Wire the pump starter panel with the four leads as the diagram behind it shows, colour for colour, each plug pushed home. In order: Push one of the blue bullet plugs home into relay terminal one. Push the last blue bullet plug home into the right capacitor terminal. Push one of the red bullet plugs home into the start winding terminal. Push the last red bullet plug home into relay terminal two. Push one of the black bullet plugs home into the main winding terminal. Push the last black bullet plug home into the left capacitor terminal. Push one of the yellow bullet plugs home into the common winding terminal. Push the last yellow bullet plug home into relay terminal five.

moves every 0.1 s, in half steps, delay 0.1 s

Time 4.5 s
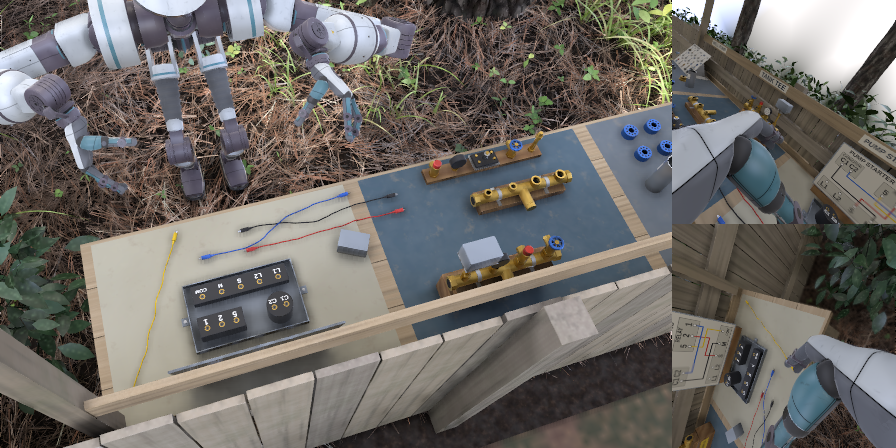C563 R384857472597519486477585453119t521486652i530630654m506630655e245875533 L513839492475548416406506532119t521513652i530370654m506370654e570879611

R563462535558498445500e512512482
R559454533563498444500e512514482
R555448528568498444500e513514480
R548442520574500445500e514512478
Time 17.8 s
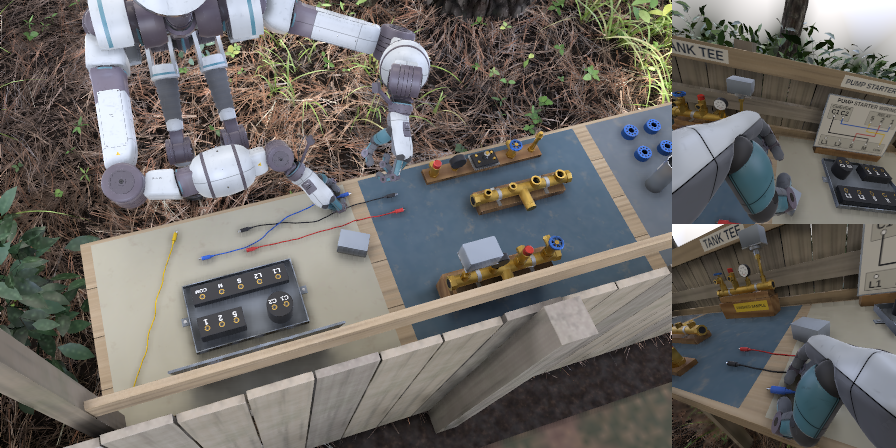C563 R529925489562575524537500407012t524535633i526581635m508554593e373892473 L547855468445574462444500583012t524465633i526419635m509445593e569881605

hold
Rt500503500i500497500
Rt500505500i500496500
Ri500495500
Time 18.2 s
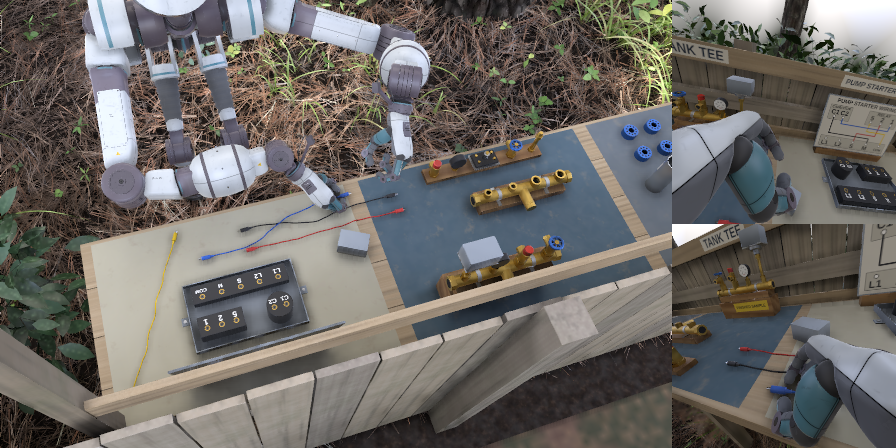C563 R529925489562575525537500407010t525536633i526579635m508554593e373892473 L547855468445574462443500583012t524465633i526419635m509445593e569881605

Ri500495500
Ri500495500
Rt499502500i500495500
Rt499503500i500495500
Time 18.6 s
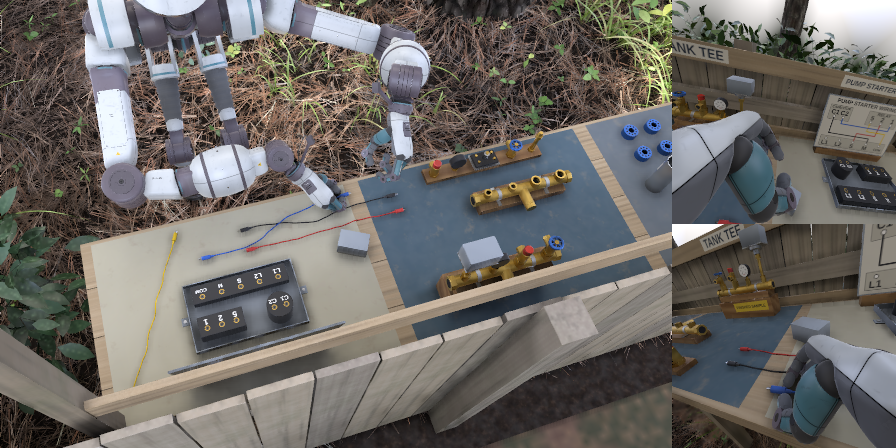C563 R529925489562575524537500407003t525540633i527573635m508554593e373892473 L547855468445574462443500583012t524465633i526419635m509445593e569881605

Rt499504500i500495500
Rt499504500i500500501
Rt500504500i500501500
Rt500502499i501497499m500500499
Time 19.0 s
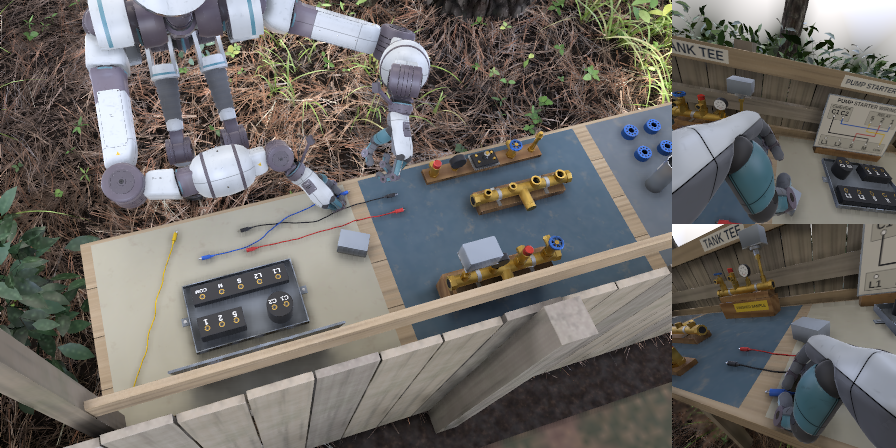C563 R529925489562575524537500407000t525543633i527570636m509554593e373892473 L547855468445574462443500583012t524465633i526419635m509445593e569881605

Rt500502499i501495498m500500497
Rm500500496
Rt500503499i501495498m500500496
Rt500504498m500500496
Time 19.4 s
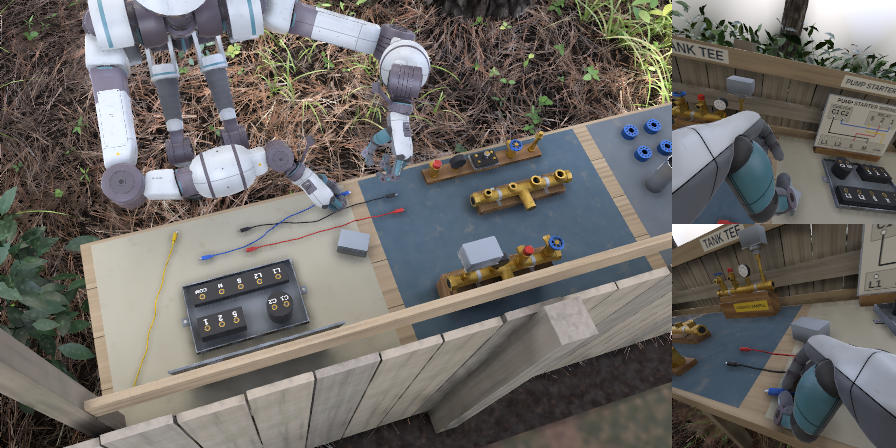C563 R529925489562575524537500407000t525544633i528569636m509554589e373892473 L547855468445574462444500583012t524465633i526419635m509445593e569881605

Ri501494497m500500496
Rt500505498m500500496
hold
Rt500506497i501493496m500500497
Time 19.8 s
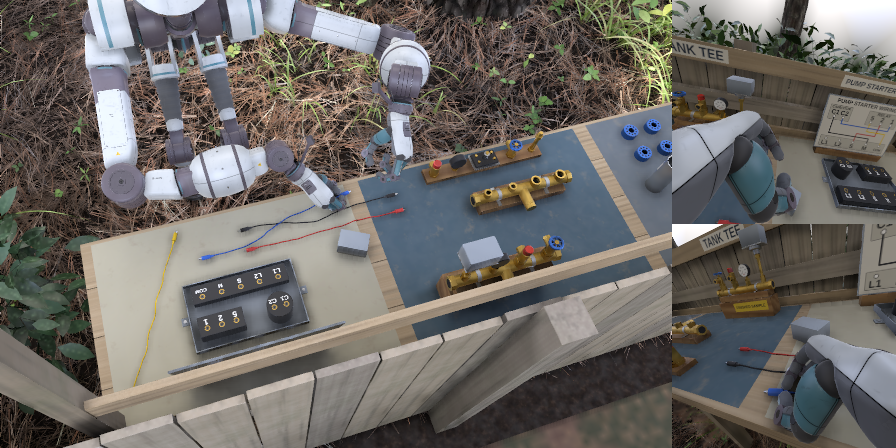C563 R529925489562575525537500407000t525544633i528569636m509555584e373892473 L547855468445574462443500583012t524465633i526419635m509445593e569881605

hold
Rt500507497i501492496m500501497
hold
Rt500508496i502491495m500501498
